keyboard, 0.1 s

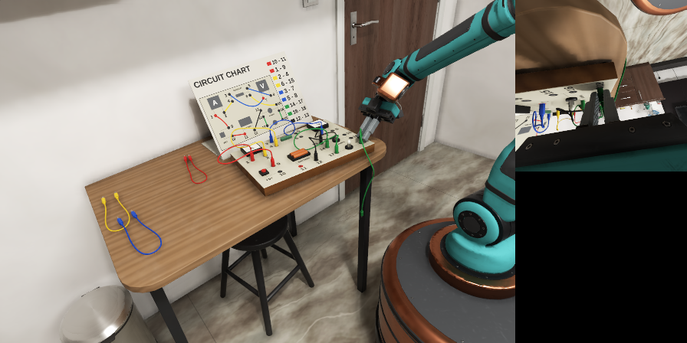R 269 482 916, -62 65 -44, 59 1 -81, 10. Base. Camera 1298, -8 52 85, 99 15 0

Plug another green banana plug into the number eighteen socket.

> r2 k1 x10
